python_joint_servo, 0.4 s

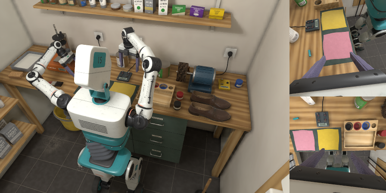R joints 146 5 -125 66 -27 95 -124, 436 -32 283, -4 4 -100, -16 -99 -4, 111. L joints 114 73 -100 76 123 -101 -80, 443 415 135, 0 -48 -88, -100 -1 0, 103. Torso joints 321. Base. Camera -596 -485 1149, 66 22 -72, 30 -96 -3
right.servo_j([2.549, 0.083, -2.175, 1.160, -0.468, 1.656, -2.168])
right.gripper.move(0.111)
left.servo_j([1.993, 1.277, -1.749, 1.328, 2.141, -1.761, -1.404])
left.gripper.move(0.103)
torso.move(0.321)
base.move(0.000, 0.000, 0.000)

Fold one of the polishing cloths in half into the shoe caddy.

right.servo_j([2.471, 0.025, -2.156, 1.146, -0.411, 1.552, -1.862])
right.gripper.move(0.098)
left.servo_j([1.929, 1.299, -1.772, 1.390, 2.143, -1.670, -1.416])
left.gripper.move(0.046)
